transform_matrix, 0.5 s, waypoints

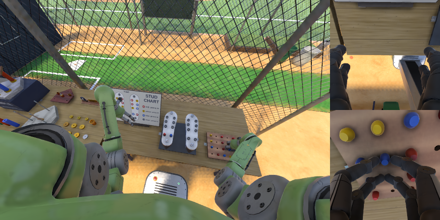R 434 -448 41, 14 -2 -99, 16 99 0, 17, tips 18 -16 146, 18 17 147, -18 6 147, -18 -8 147. L 397 351 286, 0 0 -100, 0 -100 0, 126, tips 18 74 147, 18 -74 147, -18 -74 147, -18 74 147. Base. Camera 103 12 917, 56 10 -82, 18 -98 0
right matrix: -0.978 0.157 0.138 0.434 0.156 0.988 -0.021 -0.448 -0.139 0.000 -0.990 0.041; gripper: 0.017; thumb: 0.018 -0.016 0.146; index: 0.018 0.017 0.147; middle: -0.018 0.006 0.147; ring: -0.018 -0.008 0.147
left matrix: 1.000 -0.001 -0.001 0.397 -0.001 -1.000 0.002 0.351 -0.001 -0.002 -1.000 0.286; gripper: 0.126; thumb: 0.018 0.074 0.147; index: 0.018 -0.074 0.147; middle: -0.018 -0.074 0.147; ring: -0.018 0.074 0.147
base: 0.000 0.000 0.000

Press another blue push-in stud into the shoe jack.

right matrix: -0.978 0.157 0.139 0.434 0.156 0.988 -0.022 -0.448 -0.140 0.000 -0.990 0.041; gripper: 0.000; thumb: 0.018 -0.011 0.145; index: 0.018 0.010 0.144; middle: -0.018 -0.002 0.144; ring: -0.018 -0.001 0.144
left matrix: 1.000 -0.001 0.000 0.397 -0.001 -1.000 0.002 0.351 0.000 -0.002 -1.000 0.286
